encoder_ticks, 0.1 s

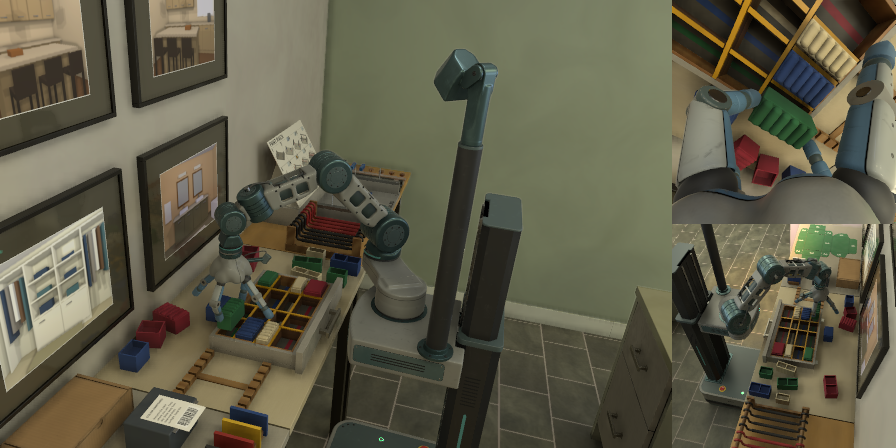R joints 58 -98 37 81 -1 62 -42, 497 152 894, 0 0 -100, 14 99 0, 87, tips 0 -53 158, 119 0 143, 0 53 157, -115 0 145. Torso joints 562. Base. Camera -83 1344 1749, 22 -88 -41, -96 -28 7
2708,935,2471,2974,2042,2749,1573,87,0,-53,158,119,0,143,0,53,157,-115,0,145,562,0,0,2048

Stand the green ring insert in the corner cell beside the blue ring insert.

2709,934,2478,2979,2039,2734,1575,72,0,-51,157,120,0,142,0,50,157,-115,0,145,562,0,0,2048
